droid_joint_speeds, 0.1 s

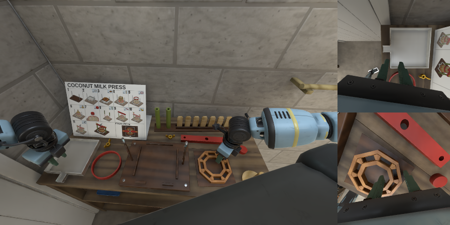R joints 93 70 -109 120 69 -64 27, 348 -340 43, 0 2 -100, 48 -88 -2, 52. L joints 120 48 -125 105 -101 72 -64, 481 329 136, 10 24 -97, 84 -54 -5, 26. Torso joints 476. Base. Head -16 45. Camera 144 -22 619, 68 -19 -71, -27 -96 0

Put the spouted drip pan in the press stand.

[-0.01, -0.01, -0.01, -0.02, 0.00, 0.01, 0.00, 0.53, -0.50, 0.10, 0.04, -0.44, -0.39, -0.22, 0.35, 0.77, 0.003, 0.000, 0.000, 0.00, 0.00, 0.00]
